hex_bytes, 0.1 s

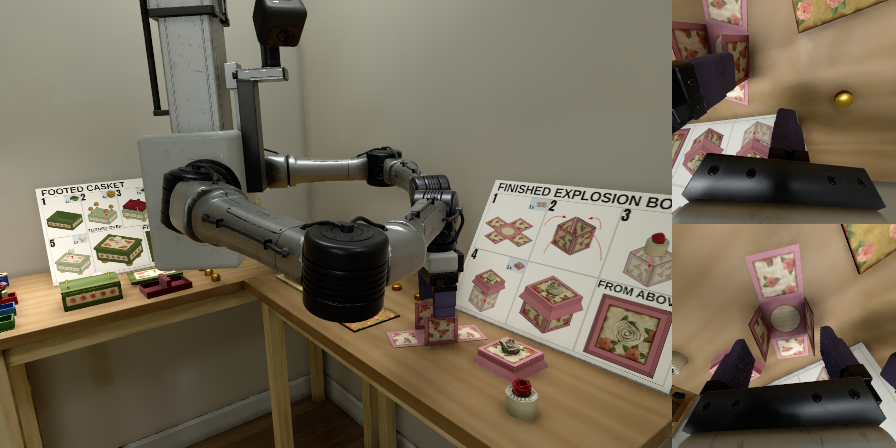R 170 334 796, 0 100 0, -9 0 100, 82. L 196 321 920, 3 97 -24, -8 24 97, 0. Base. Camera 1207, -1 22 98, 100 5 0

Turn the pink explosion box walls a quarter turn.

80680389E8008008003D2800800800800800800FF8800800800
